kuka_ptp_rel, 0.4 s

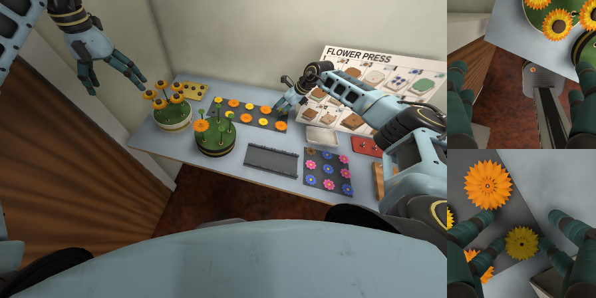R joints 68 53 -74 67 -95 66 -114, 604 -359 37, 25 17 -95, 58 -82 1, 57, tips 19 -37 131, 19 36 131, -19 27 132, -19 -27 132. L joints 92 39 -66 80 -93 115 -50, 531 232 280, 0 0 -100, 0 -100 0, 112, tips 19 66 131, 19 -66 131, -19 -66 131, -19 66 131. Torso joints 667. Base. Camera 121 -11 551, 50 -7 -86, -14 -99 0

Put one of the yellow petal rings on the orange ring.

R: PTP_REL {A1 4.83, A2 1.31, A3 -0.95, A4 14.17, A5 -3.28, A6 5.18, A7 16.72}
R: GRIP(57.5)
L: PTP_REL {A1 0.00, A2 -0.02, A3 -0.01, A4 -0.06, A5 -0.02, A6 -0.01, A7 -0.04}
